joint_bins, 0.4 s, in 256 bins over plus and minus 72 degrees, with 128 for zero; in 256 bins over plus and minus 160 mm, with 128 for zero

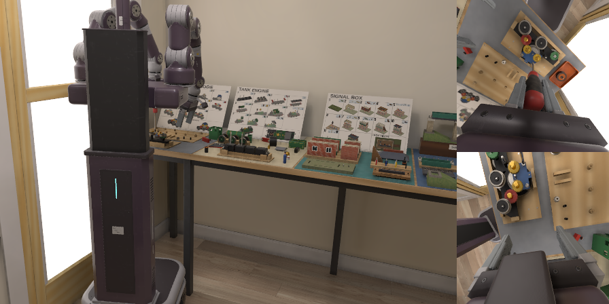R joints 4 -1 92 68 45 24 -120, 367 -147 113, 9 29 -95, 96 -28 0, 94. L joints -26 31 26 91 0 33 38, 426 15 198, -1 1 -100, -21 98 1, 30. Torso joints 825. Base. Camera -1618 -545 507, 96 8 -26, 9 -100 3

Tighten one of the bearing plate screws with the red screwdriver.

128 128 128 128 128 128 128 255 128 128 128 128 128 128 38 56 128 128 128 128
